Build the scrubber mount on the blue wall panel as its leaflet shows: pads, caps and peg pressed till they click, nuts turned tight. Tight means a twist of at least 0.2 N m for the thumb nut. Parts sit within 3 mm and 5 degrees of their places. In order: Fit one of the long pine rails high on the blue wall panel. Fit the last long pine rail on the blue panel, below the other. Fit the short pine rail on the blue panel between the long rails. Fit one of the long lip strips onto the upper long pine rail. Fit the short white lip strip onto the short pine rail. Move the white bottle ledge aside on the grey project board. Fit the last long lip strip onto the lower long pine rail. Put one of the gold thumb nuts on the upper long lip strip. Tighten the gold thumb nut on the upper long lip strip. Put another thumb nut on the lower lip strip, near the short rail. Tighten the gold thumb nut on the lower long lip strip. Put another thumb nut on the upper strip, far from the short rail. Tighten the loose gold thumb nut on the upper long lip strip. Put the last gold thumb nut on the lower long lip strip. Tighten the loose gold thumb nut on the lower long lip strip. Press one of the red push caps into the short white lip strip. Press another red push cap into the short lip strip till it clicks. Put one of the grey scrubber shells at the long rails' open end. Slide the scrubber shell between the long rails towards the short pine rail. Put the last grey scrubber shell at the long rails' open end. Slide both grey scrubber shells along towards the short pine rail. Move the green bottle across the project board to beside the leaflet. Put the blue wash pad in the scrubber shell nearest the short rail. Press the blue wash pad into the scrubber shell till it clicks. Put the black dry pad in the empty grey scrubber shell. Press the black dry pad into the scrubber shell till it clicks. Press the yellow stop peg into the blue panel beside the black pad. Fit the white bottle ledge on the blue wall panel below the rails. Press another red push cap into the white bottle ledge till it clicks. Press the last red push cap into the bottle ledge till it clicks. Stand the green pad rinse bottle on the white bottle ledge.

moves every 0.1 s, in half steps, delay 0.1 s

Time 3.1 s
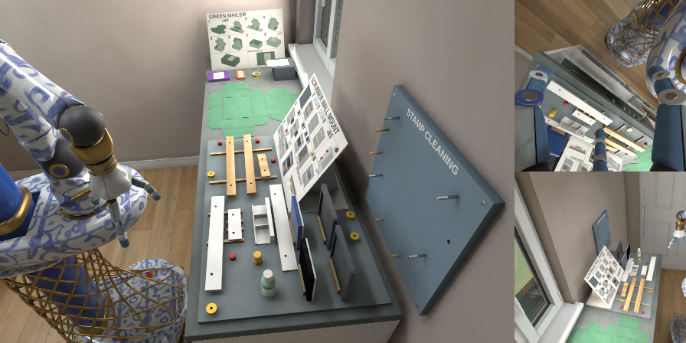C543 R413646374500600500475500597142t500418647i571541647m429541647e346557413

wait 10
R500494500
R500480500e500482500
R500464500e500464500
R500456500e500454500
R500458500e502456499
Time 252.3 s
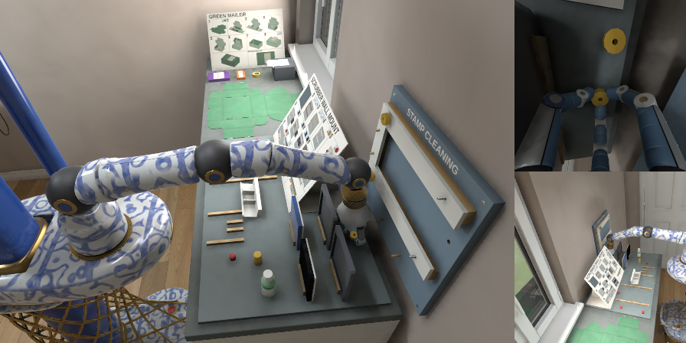C543 R558695391516599504592487463020t500482646i516510646m485509646e469614382

R494464499517528499500
R493462498516530500500
R493460498516528500500
R493460498516526500500
R492454496515522503500
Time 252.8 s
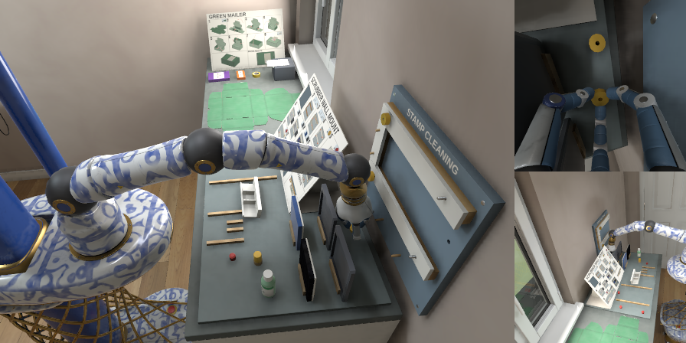C543 R556685391519597514578493438020t500482646i516510646m485509646e465601378

R491448495515516503500i486490492m513491492
R488444492513508500500
R484442487512500498500
R480440488509492495500t500513494i485490491m513490492
R481444490506484492500t500514494i484490491m514490492
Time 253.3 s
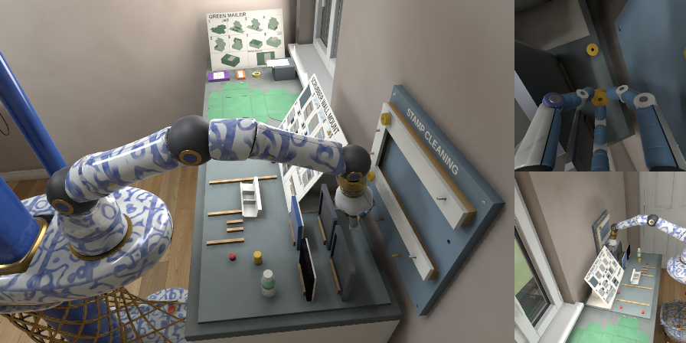C543 R553671389521595524572501431020t500482646i516509646m485509646e460590372

R482452491504482492500t500515493i483489490m515489491
R486464493503484495500
R493480495t500516492i482488489m517489490
hold
R500500500500500500500
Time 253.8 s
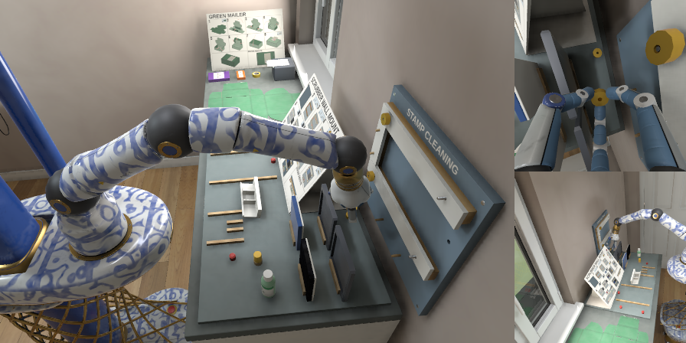C543 R550661388523593529580499440020t500482646i516509646m485509646e456585369

hold
hold
R490484498499500498500
R482470497497498497500
R478462495491492489500
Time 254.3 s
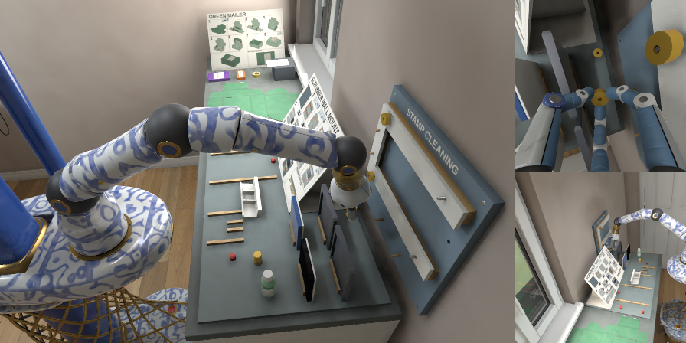C543 R549660388524593529580498440020t500482646i516509646m485509646e454581368

R481464492483486483500
R484464490479484478500
R486464486477482478500
R488464482474482478500i483488490m516489490
R489464480474482478500
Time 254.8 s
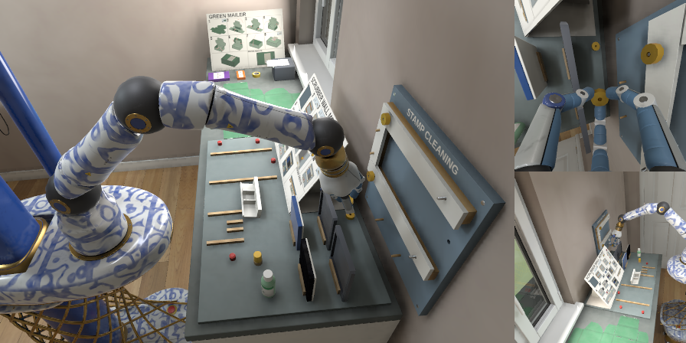C543 R545651385536591519584477451020t500482646i516509646m485509646e445571370

R489464478474482478500
R490466475472484479500
R492466475472484479500
R494466474471484480500t500517491i482488489m517488490
R496466473471484480500
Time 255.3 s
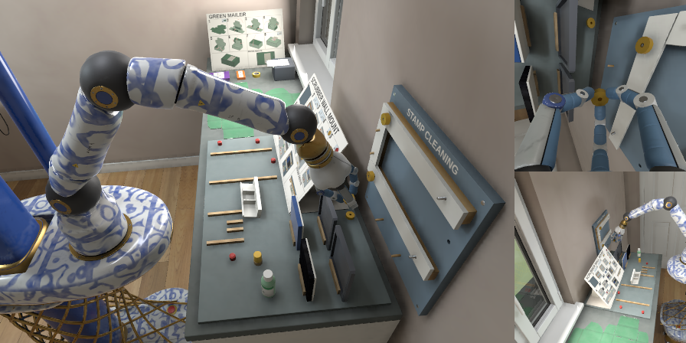C543 R543641378554584503582448476020t500482646i516508646m485509646e432560374

R494466471470484483500
R496464470470484483500
R497464468470482483500
R499466467470482483500
R498466463472482482500
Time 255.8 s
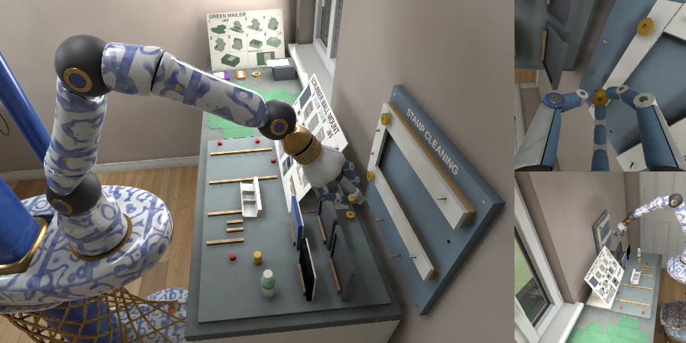C543 R543632370566574492575434502020t500482646i516509646m485509646e425556376

R501466463472480482500
R502464462472480482500
R504466463472480482500
R504468463472480482500
R505468465473478483500
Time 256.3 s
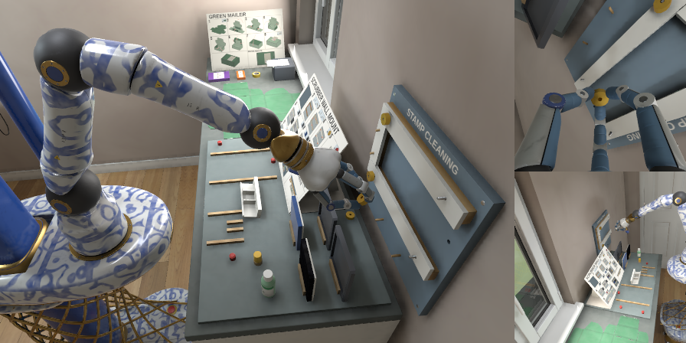C543 R544623360579560488560427533020t500482646i516509646m485509646e419553375

R508470465475478482500
R508472465475478479500t500518490i481487488m517487489
R507474468475476479500
R510474468476478481500
R513476469476478481500e509506485
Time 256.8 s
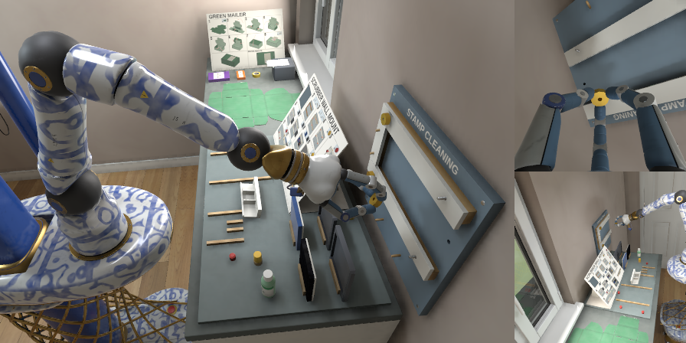C543 R546615352590542493538430561020t500482646i516508646m485508646e417552369

R514478473475478479500
R514480476475478476500
R514480473475480476500
R518484475475482476500
R521484478475482476500
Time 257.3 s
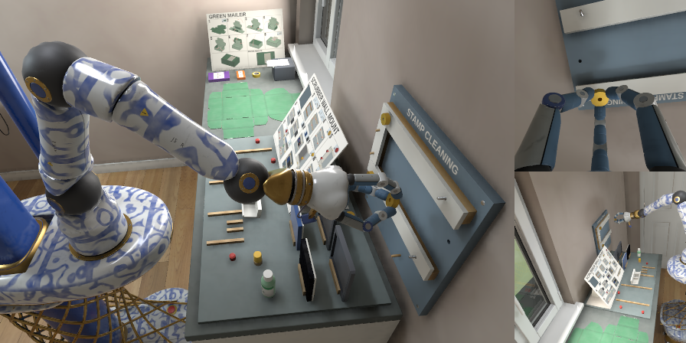C543 R550608344597522505509443582020t500482646i516508646m485508646e422556363

R523486481475482476500
R527490486477484475500
R531494490478488477500
R533498496483492483500
R531500500491496489500
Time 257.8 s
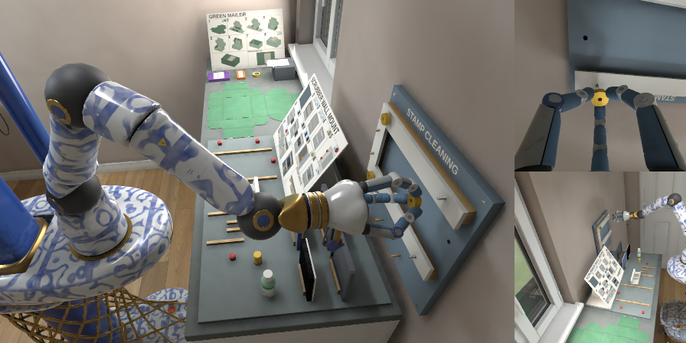C543 R557605340599505516488461591020t500482646i516508646m485508646e429561358

R521500501
hold
R500498500500500500500
R498498501
hold
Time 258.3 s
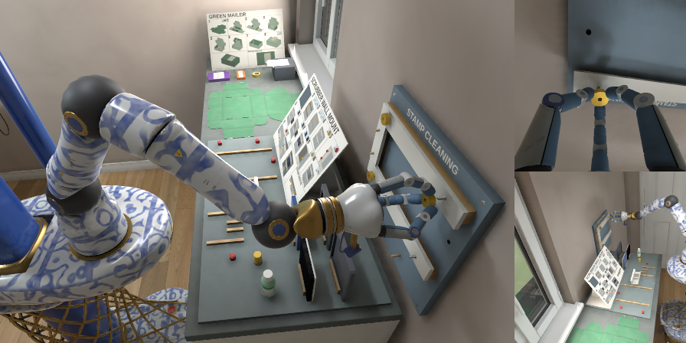C543 R561605340598501517484465592020t500482646i516508646m485508646e433564357

hold
hold
R506498501
R513498503500500497500
R515500503
R513500500
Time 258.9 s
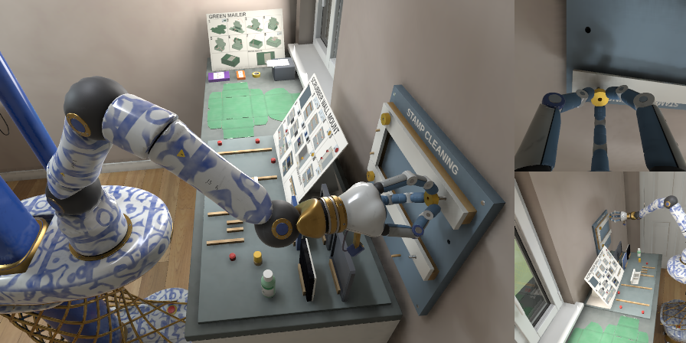C543 R563605341598500517484465592020t500482646i516508646m485508646e435565357

hold
R501498502500502500500
hold
hold
R506500501t500518491i482487489
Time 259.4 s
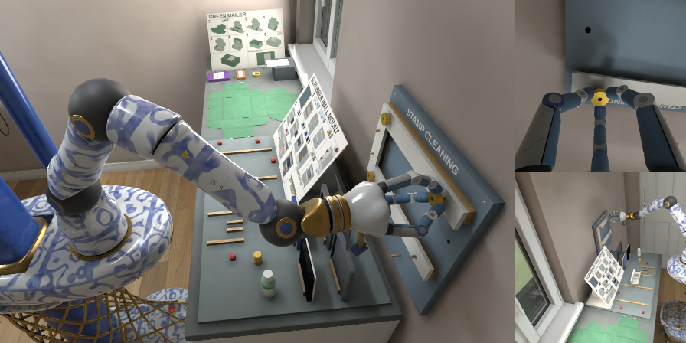C543 R564605341599500517485465593020t500482646i516508646m485508646e435566357

R510500500
R508498501
R503498500
hold
hold
R503498500544510506500t500523487i477484484m522484485
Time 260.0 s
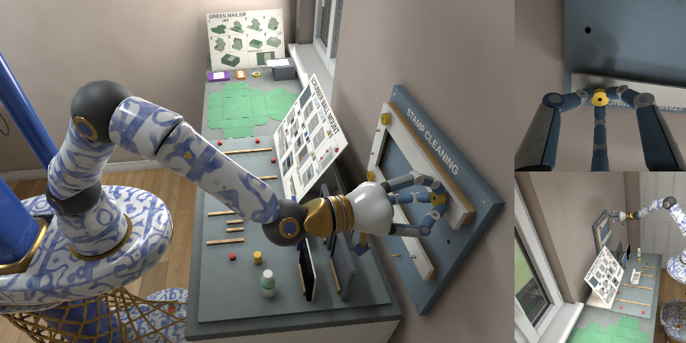C543 R565605341599500517485465593020t500482646i516508646m485508646e436566357

R501500502589518510500t500524487i475483483m523483484
R501500502608514512500t500524486m523482483
R503502500611504512500i475484483
R502502499611500509500
R502502499609500509500
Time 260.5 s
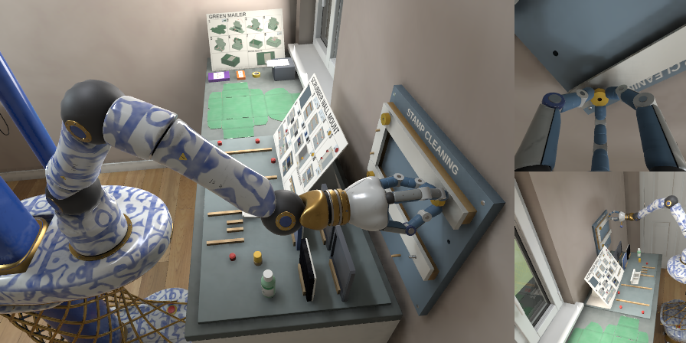C543 R565605341600500508497408539019t500482646i516508645m486509645e434565355

R503502500609500509500
R503502500609500509500e488512458
R503502500611498509500
R501502502609498509500
R501500502609498509500i476484484m522481484
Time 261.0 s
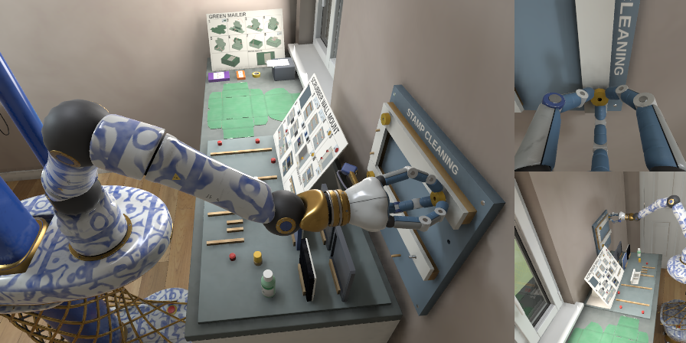C543 R566605341600500508505424435019t500482646i516508645m486509645e430568343

R501500502609500509500
R501500502609500509500
R501500502609498509500
R501500502609498509500
R501500502609498509500
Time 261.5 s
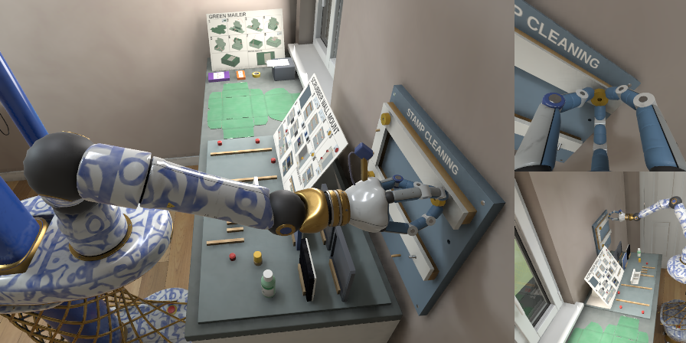C543 R566605341600500508507515401019t500482646i516508645m485508646e427575331

R501498502609498509500
R501498502607498507500
R501498502607500507500
R501498502609500509500
R501498502607500507500
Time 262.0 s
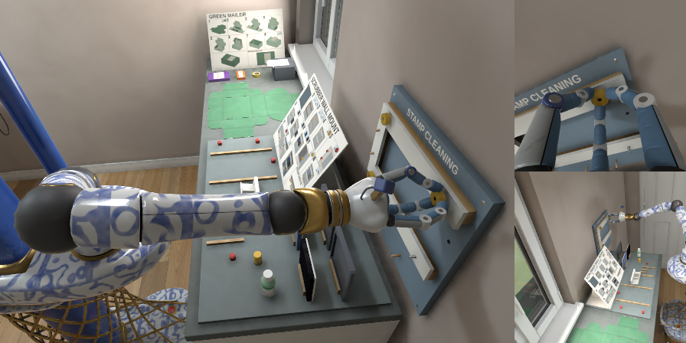C543 R566605341600501508503587451019t500482646i515508645m485508646e425585321

R501498502609500506500
R501498502607498507500t500525485i477484485m522481483e503550472
R503498500607498507500
R503498500607500507500
R502498499602500507500
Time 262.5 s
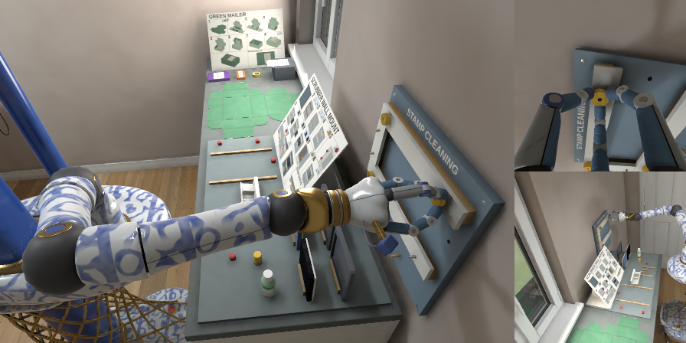C543 R566605341600500508495583556019t500482646i515509645m485508646e425600311

R502498499565500503500
hold
R502498499502500499500
hold
R502498499497500500500t500519490i482487489m518486488
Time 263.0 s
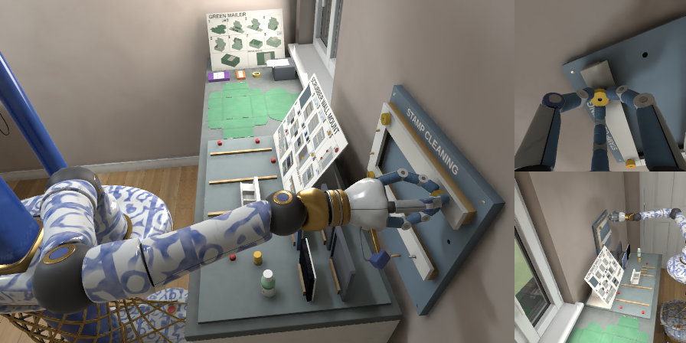C543 R566605341600500509493563578019t500482646i516509645m485508646e426605309

R502498499494500499500t500507497i494495497m506495497
R502498499486500499500t500499500i500500501m499500500
R502498499452502495500t500499500i501500500m499500500
R503500500416502492500t500498500i501500500m499500500
R503502500397500492500t500497500i501499499m499500500e498448523
